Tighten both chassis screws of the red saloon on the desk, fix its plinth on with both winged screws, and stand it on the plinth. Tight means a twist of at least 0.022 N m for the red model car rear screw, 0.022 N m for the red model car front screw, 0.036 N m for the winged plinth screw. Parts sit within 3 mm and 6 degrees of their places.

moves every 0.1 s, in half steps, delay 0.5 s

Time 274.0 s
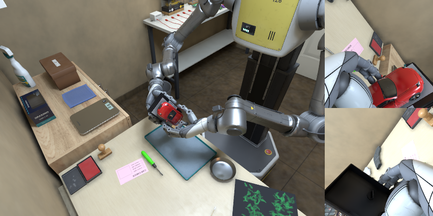C544 R488638392561498421432550446082t511502634i525600636m506601635r489601631e502636530 L495639386435501576566450556075t511495634i525403636m507403635r489457571e630651372

Rt502541495r499494501 Lt501495500i500504500m500505500
Rt502541495 Lt501495500i500504500m500505500
Rt502541495 Lt501495500i500504500m500505500
Rt502540495 Lt501495500i500505500m500505500
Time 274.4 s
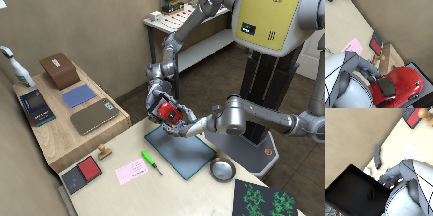C544 R488638392561498421432550446082t511502634i525600636m506601635r489601631e502636530 L495639385435501576566450556074t511494634i525404636m507404635r489457571e630651372

Rt502540495 Lt501496500i500505500m500505500
Rt502540495 Lt501496501i500505500m500505500
Rt502540495 Lt500501500i500505500m500505500
Rt502541495r500495500 Lt500494500i500503500m500503499
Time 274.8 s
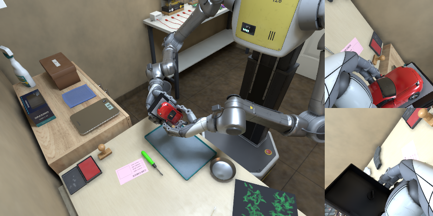C544 R488638392561498421432550446082t511502634i525600636m506601635r488601632e501636530 L495639386435501576566450556061t512488634i526409636m506410635r489457571e630651372

Rt502541495 Lt501479497i499509499m500509498r500500497
Rt502541495 Lt503465491i498515497m500515495
Rt502540495r500494500 Lt503463490i498518497m500517495r500500497
Rt502540495 Lt503462489i498520496m499520494r500500497
Rt502540495 Lt503463490r500500497
Rt502540495r500493501 Lt503463489r500500497
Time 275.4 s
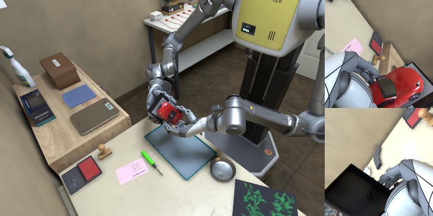C544 R488638392561498421433550446082t511502634i525600636m506601635r488601632e501636530 L495639385435501576566449556055t513486634i526414636m506415636r489457571e630651372

Rt502540495 Lt503463489r500499497
Rt500521500i499489501m500494500r500497500 Lt503463489r500499497
Rt500499500i500499500m500499500r500500499 Lt503463489r500499497
Ri500501500m500501500r500501500 Lt503463489r500499497
